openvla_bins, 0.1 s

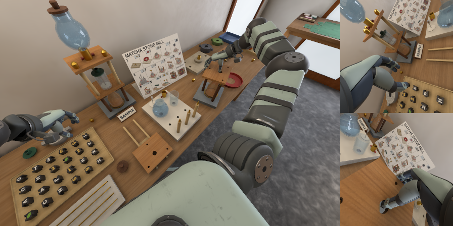R 250 -256 669, -5 58 81, -88 -41 25, 68, tips 12 -1 105, 17 81 107, 4 78 106, -10 78 102. L -349 53 404, 1 54 84, 15 83 -54, 40, tips 13 -13 104, 20 -66 105, 5 -66 105, -9 -34 56. Base. Head -32 57. Camera 629, 0 -54 -84

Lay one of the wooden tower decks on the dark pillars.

128 128 129 128 128 128 166 128 128 128 128 128 128 128 128 128 128 128 128 128 128 128 128 128 128 127 128 128 128 128 128 128 128 128 128 128 128 128 128 128 128 128 128
